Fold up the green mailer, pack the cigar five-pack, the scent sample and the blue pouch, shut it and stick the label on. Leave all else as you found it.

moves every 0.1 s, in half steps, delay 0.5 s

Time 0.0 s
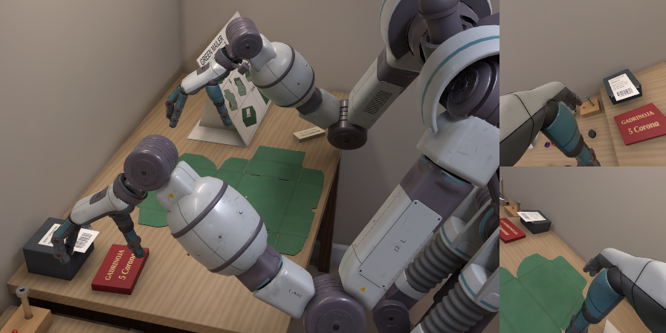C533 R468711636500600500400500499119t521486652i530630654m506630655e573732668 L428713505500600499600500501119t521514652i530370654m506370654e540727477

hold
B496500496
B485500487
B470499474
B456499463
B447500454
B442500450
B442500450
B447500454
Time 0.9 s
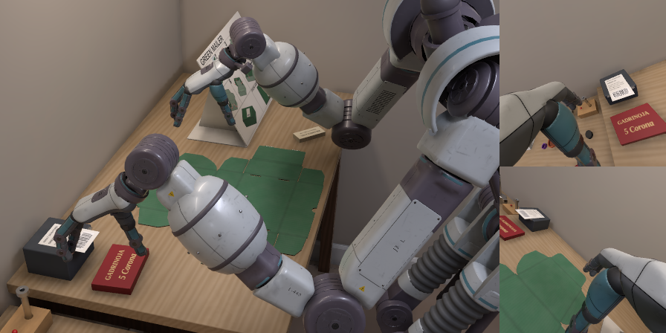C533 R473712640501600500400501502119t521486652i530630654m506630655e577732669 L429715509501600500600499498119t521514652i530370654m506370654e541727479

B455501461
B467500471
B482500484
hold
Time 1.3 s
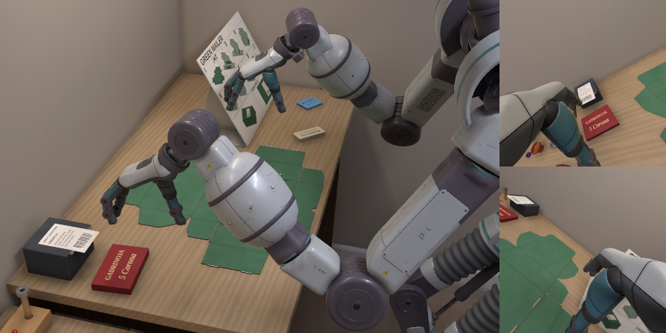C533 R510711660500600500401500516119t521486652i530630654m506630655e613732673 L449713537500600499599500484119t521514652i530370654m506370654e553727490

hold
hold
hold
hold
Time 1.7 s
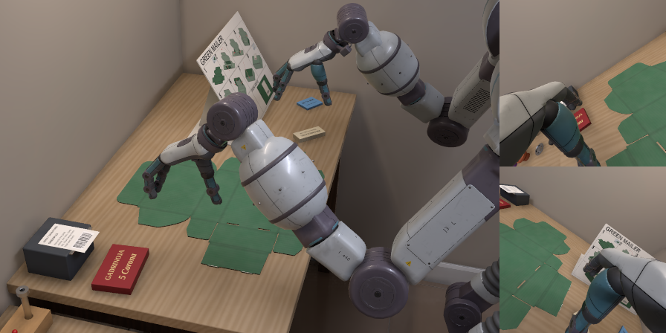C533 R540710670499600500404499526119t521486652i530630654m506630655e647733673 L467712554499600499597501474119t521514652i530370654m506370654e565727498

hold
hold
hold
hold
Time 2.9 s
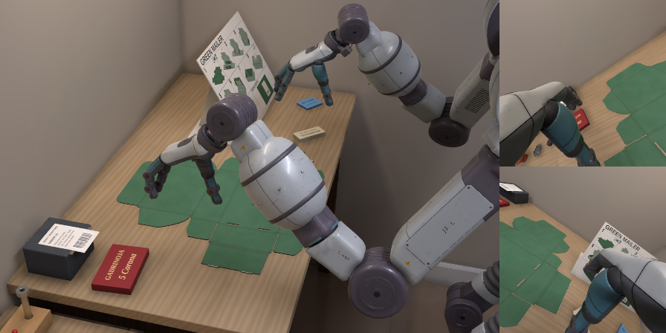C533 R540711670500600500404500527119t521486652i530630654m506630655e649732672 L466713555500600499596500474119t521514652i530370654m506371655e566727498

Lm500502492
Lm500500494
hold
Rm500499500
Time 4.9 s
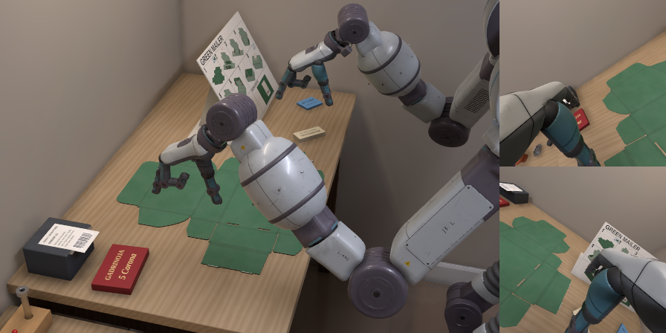C533 R539711670500600500404500527085t521486652i522629653m508554593e649732672 L466713555500600500596500474085t521514652i522371653m508445593e566727498

Le478456436
Le477452438
Le477450442
Le480448446
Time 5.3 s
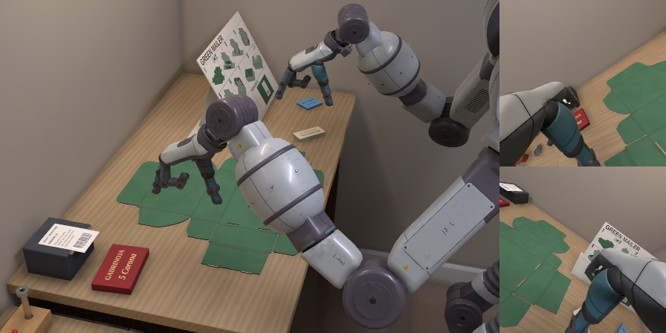C533 R539711670500600500404500527085t521486652i522629653m508554593e649732672 L465713555499600499596500474085t521514652i522371653m508445593e561721484

L498498499e480446450
Le483452458
hold
hold
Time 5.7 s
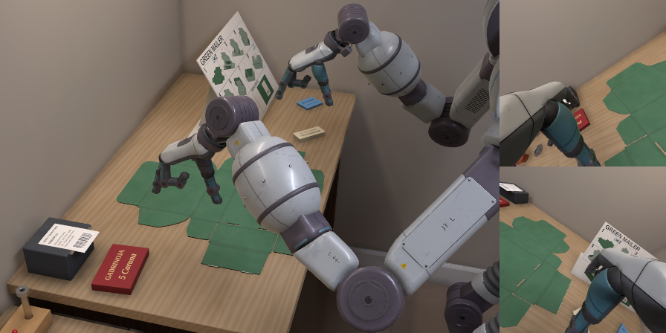C533 R539711670500600500404500527085t521486652i522629653m508554593e649732672 L466713555500600499596500474085t521514652i522371653m508445593e556711470

hold
hold
hold
Re506492514
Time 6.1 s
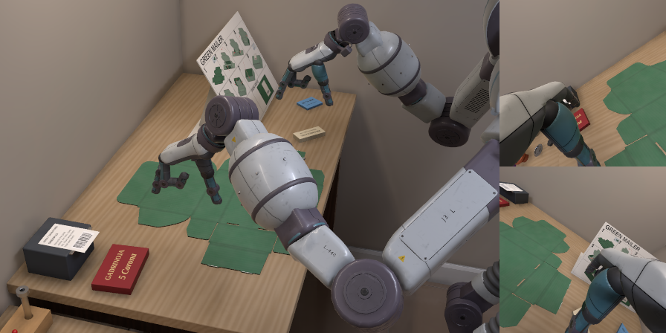C533 R539711670500600500404500527085t521486652i522629653m508554593e649732672 L465713555500600499596500474085t521514652i522371653m508445593e551700459

Re518478540
Re525466557
Re526460560
Re526456560
Re525454557
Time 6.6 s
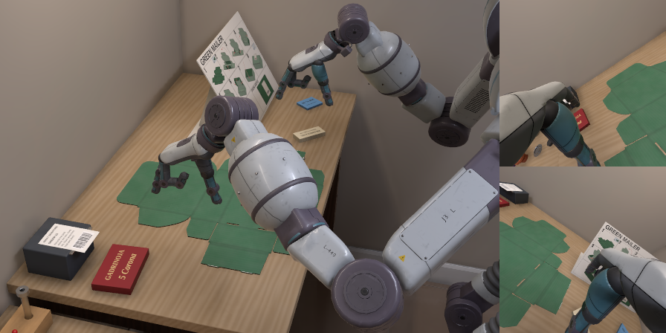C533 R539711670500600500404500527085t521486652i522629653m508554593e649732672 L465713555500600500596500474085t521514652i522371653m508445593e551699459

Re524454556
R500500500e522452555
R500502500e521448553
Re517446551
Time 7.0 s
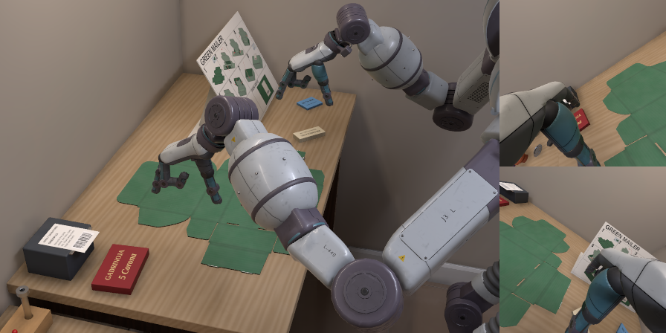C533 R539711670500600501404500527085t521486652i522629653m508554593e653726683 L466713555500600500596500474085t521514652i522371653m508445593e551699459

Re516444548
Re514446545
Re510462529
hold
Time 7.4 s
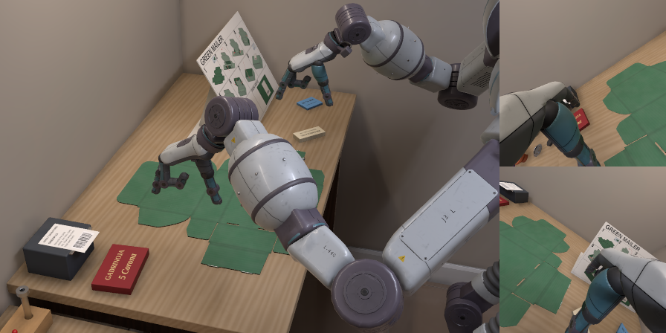C533 R539711670500600501404500527085t521486652i522629653m508554593e658715696 L466713555500600500596500474085t521514652i522371653m508445593e551699459

hold
hold
hold
hold
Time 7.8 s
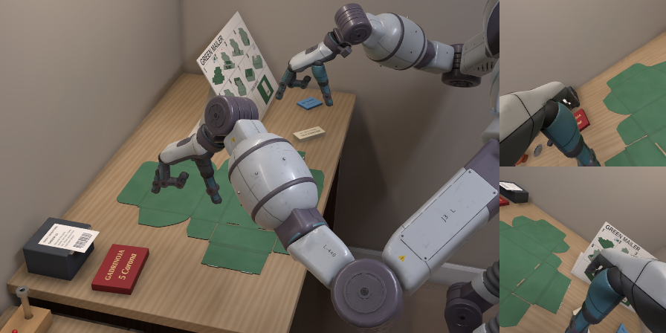C533 R539711670500600501404500527085t521486652i522629653m508554593e661703706 L465713555500600500596500474085t521514652i522371653m508445593e551699459

R485514477500474500500 L527512513500526500500
R470526452500448500500 L554522526500550500500
R464532442500438500500 L563528531500560500500
R463530444498436499500 L562526533502562501500
R462532446498436499500 L562528533503562499500e511492472
R462530446497438501500 L562528533501562498500
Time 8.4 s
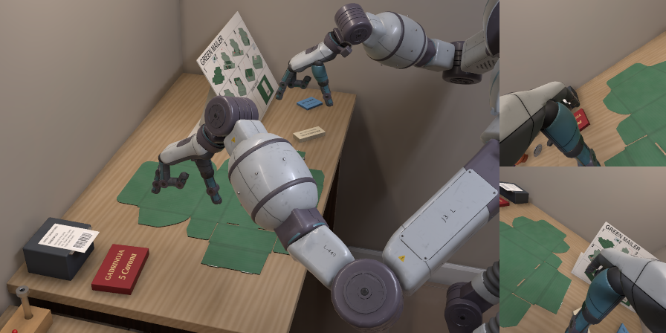C533 R539711670500600500404500527085t521486652i522629653m508554593e662701708 L465713555500600500596500474085t521514652i522371653m508445593e551699459

R462530446497438501500 L562528533501562498500
R462530446497438501500 L562528533502562496500
R462532446497438501500 L560528532502560496500
R464534451497442501500 L555530529501556498500
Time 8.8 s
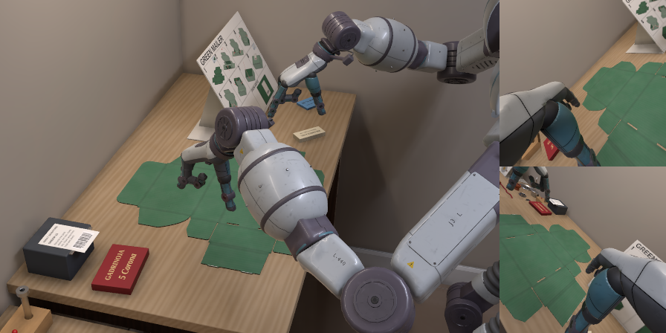C533 R532717659500600501401501484085t521486652i522629653m508554593e656701707 L478719561499600499578500437085t521514652i522371653m508445593e555699453

R471542464500458500500 L538540523501542498500
R477550478500476500500 L519550516501526498500
R484558492500488500500 L505560509501512498500
R488558501 L496558505
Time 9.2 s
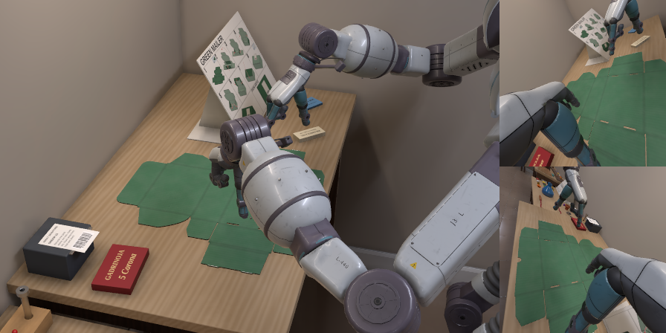C533 R524724647500600500419501441085t521486652i522629653m508554593e643703704 L491725568499600499541499409085t521514652i522371653m508445593e556698450

R493538501 L495536502
L497512501
hold
hold
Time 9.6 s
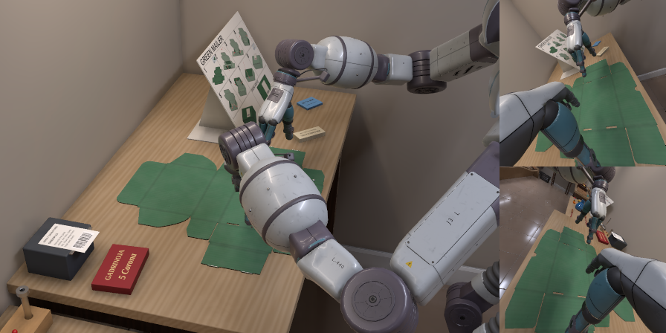C533 R517733639500600500442500419085t521486652i522629653m508554593e632706699 L500733573499600499511499401085t521514652i522371653m508445593e556700453

hold
R499500502
hold
hold
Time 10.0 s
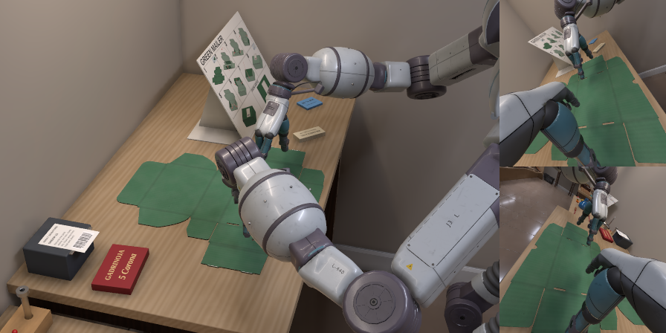C533 R516742639500600500444501417085t521486652i522629653m508554593e632708697 L499741574500600500509500400085t521514652i522371653m508445593e557703455

R503528499 L503528499
R504554497 L504554495
R504556495 L504558495
R502536496499500502500 L501536498
R506524492 L506524492
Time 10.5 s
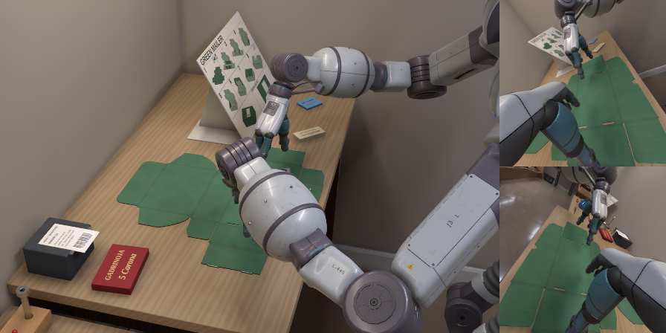C533 R516741639500600500443500418085t521486652i522629653m508554593e632708697 L499741574500600500509500400085t521514652i522371653m508445593e557703454

R512518484 L511516483
R519516471 L517510470
R524514460 L521508461
R526514457t504502501i502500501 L523508458
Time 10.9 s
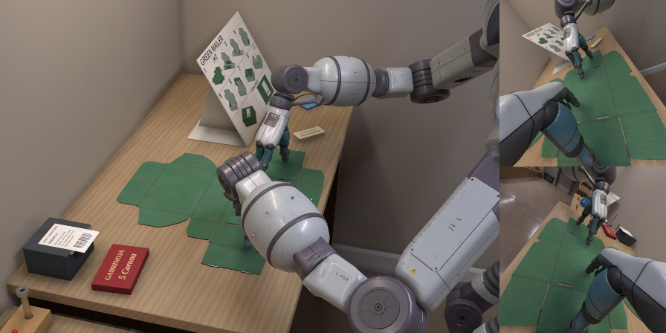C533 R516751639500600500443500418085t521486652i522629653m508554593e634711695 L499751573500600500510500400085t521514652i522371653m508445593e560706454

R524514460t505502501i503500500 L521508461
R517514475t505503501 L512508475t502502499i501502501
R508514488t506503501i504500500 L503508488t503503499
Rt506504502 Li501503501
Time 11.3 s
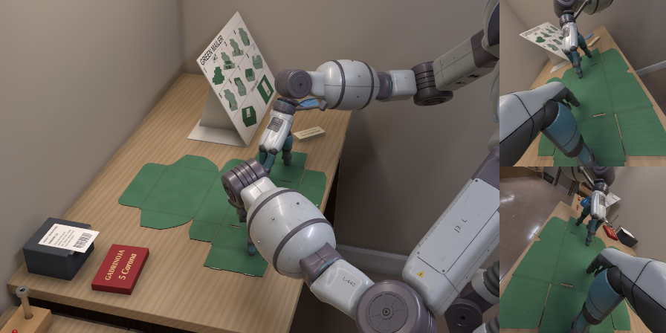C533 R519752635499600500443500418087t518485651i520629652m508554593e636712694 L502753569499600499509499400084t520512652i521369652m508445593e562706451

Ri504497502
Rt506505502i503494502
Rt506505502i503493503 Lt503503500i500504501
Rt506505502i503492503 Li500506501
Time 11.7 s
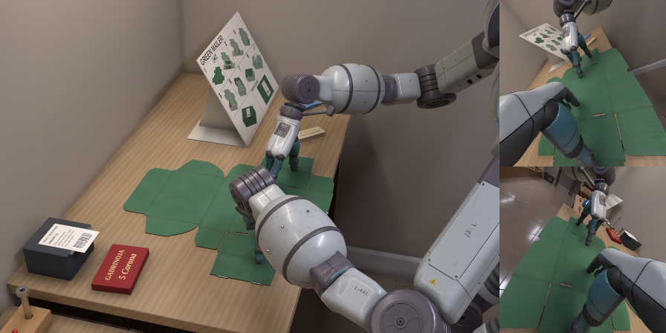C533 R523752629499600500443500418087t519484651i520630652m508554593e638714693 L506753563499600499509499400084t520512652i521369652m508445593e566704444

Rt506506502i503491503 Li500507502
R504512497t506506502i502490503 L499506497i500509503
R504494497i502489503 L499488497t503502499i501509503
R503474499i502488503 L500468496i501510503
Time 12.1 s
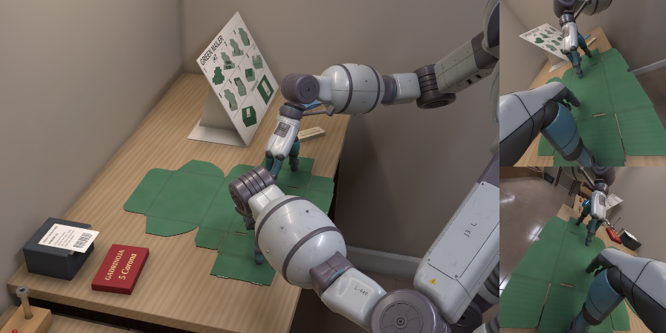C533 R522752629499600500443500418087t520484651i522630652m508554593e638714693 L506753563500600500509500400085t521513652i522370652m508445593e567704444

R500474500t503505502i501491502 L499468497t500499500i500505501
R502486501t497498500i499505499 L500484500t500498501i500494499
Rt495496499i497511498 Lt498498501i499490498
Ri498511497 Li500492498
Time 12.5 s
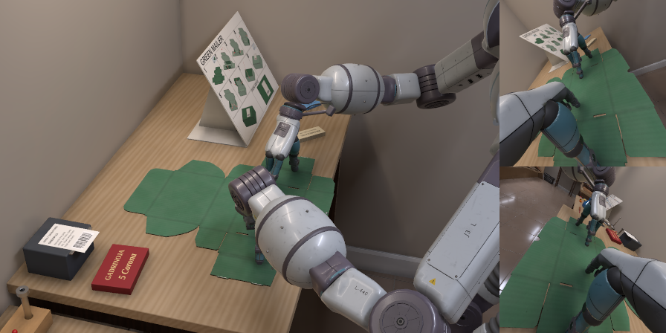C533 R522752628499600500444499417085t522485651i523627653m508554593e638714693 L506752563500600500509500400085t522515652i522374653m508445593e567704444

Lt498500500
hold
Li500499500
R500500504t499507502i499497501 L498502495t500497501i500502501
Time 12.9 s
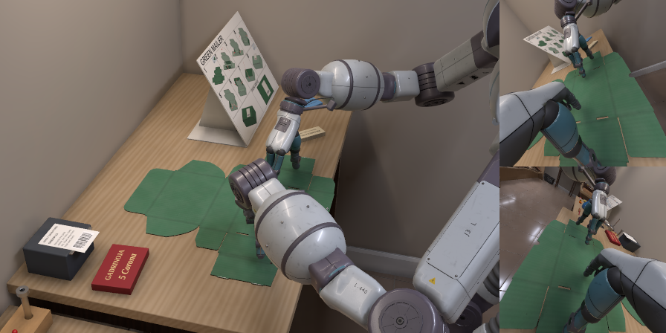C533 R523748628500600500443500417078t525489653i523621655m508554593e637713694 L506748563500600500509500400083t524514652i522376655m508445593e566703443

R501500516498498499500t499511502i499493501 L494502486503500499500t500494502i499506502
R502502528497498501500t500513501i500491500 L489502477503502499500t500491501i499508501
R505502531497498501500t500510500i500491500 L488502474502502501500t500489501i500510501
R506502529497498501500t500508499 L490500475502502501500t500489500i500510500
R504500529497498501500t500508499i500494499 L490500475503502499500t500490500i500510500
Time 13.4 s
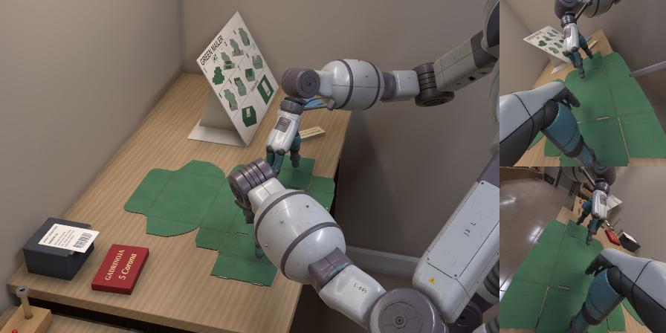C533 R523748628500600500443500418083t522486652i522626654m508554593e637713694 L506747563500600500509500400085t522514652i522371653m508445593e566703443

R503502530499498502500t500509499i500492499 L489502472503502499500t500490500i500510500
R503502530499498502500t500509496i500491496 L489502472502502501500t500491499i500510497
R504502529497498501500t501510489i501491491 L490502475502502501500t500490494i501510491
R504500529497496501500t502511483i502491486 L490502475503502499500t501490488i502510486
